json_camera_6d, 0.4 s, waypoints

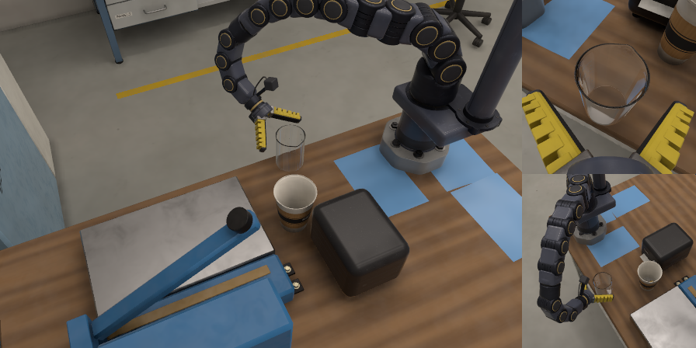R 52 -92 1073, 66 75 -2, -67 58 -45, 88. Camera 1597, -2 -64 -77
{"arm": {"position": [0.052, -0.092, 1.073], "rotation": [0.332, -0.311, -0.890, -0.674, 0.582, -0.455], "gripper": 0.088}}

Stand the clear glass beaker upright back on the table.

{"arm": {"position": [0.026, -0.154, 1.035], "rotation": [0.444, -0.174, -0.879, -0.671, 0.586, -0.455], "gripper": 0.087}}
